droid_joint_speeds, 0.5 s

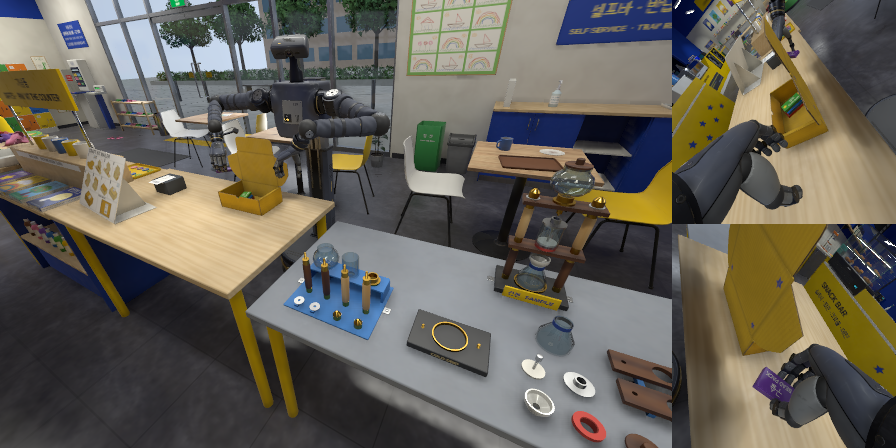R joints 39 87 -59 131 72 -40 4, 394 -279 909, 0 -1 -100, 75 66 -1, 28, tips 15 24 124, 21 67 125, 4 67 125, -13 66 122, -28 63 109. L joints 67 63 -69 111 102 -63 -37, 462 199 964, 0 0 -100, -21 98 0, 60, tips 15 -9 124, 21 -84 126, 4 -85 125, -13 -85 121, -28 -87 109. Torso joints 701. Base. Camera 1393 918 1394, -76 -41 -51, -46 89 -4

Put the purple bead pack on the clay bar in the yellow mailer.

[0.43, -0.78, -0.01, -0.82, 0.86, -0.78, -1.63, 0.86, 0.001, 0.000, 0.001, 0.000, 0.000, 0.000, -0.001, -0.002, -0.001, 0.000, 0.000, 0.000, 0.000, 0.000, 0.000, 0.00, 0.00, 0.00, 0.00, 0.00, 0.00, 0.00, 0.37, 0.000, 0.000, 0.000, 0.000, 0.000, 0.000, 0.000, 0.000, 0.000, 0.000, 0.000, 0.000, 0.000, 0.000, 0.000, 0.002, 0.000, 0.000, 0.000]
